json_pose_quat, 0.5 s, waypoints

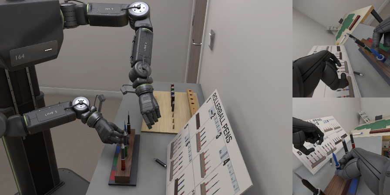R 506 69 72, 58 62 -53, 73 -69 0, 7, tips 13 28 105, 19 47 106, 6 49 105, -8 36 47, -18 35 43. L 589 109 130, 32 4 -95, -60 78 -17, 12, tips 14 -22 91, 14 -57 92, 6 -36 62, -8 -34 56, -18 -32 50. Base. Camera 977 -480 616, -51 73 -46, 81 58 2
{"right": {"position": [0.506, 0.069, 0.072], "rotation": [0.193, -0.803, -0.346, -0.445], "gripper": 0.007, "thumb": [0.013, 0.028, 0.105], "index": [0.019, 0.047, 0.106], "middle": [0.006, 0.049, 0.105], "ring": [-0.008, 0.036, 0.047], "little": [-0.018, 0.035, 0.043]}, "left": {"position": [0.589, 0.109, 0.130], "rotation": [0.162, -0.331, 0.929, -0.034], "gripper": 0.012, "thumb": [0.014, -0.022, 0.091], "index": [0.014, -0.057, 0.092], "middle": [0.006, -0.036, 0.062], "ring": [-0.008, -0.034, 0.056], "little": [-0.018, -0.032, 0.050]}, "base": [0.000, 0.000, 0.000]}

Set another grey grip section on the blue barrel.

{"right": {"position": [0.505, 0.069, 0.072], "rotation": [0.194, -0.803, -0.346, -0.445], "gripper": 0.000, "thumb": [0.014, 0.047, 0.098], "index": [0.018, 0.036, 0.101], "middle": [0.005, 0.040, 0.101], "ring": [-0.009, 0.035, 0.047]}, "left": {"position": [0.605, 0.105, 0.072], "rotation": [0.317, -0.071, 0.945, -0.041], "gripper": 0.011, "thumb": [0.014, -0.022, 0.092], "little": [-0.017, -0.032, 0.049]}}
